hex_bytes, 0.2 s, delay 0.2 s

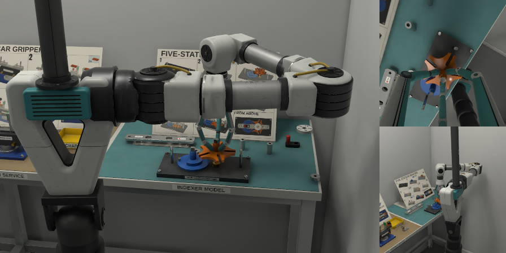R 66 685 1300, 0 100 0, -20 0 -98, 14, tips 0 -14 199, 12 7 199, -11 6 200. Base. Camera 766, -1 43 90, 100 2 0

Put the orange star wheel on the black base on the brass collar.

80680180B800800800FFF800800800800800800800800800800800800
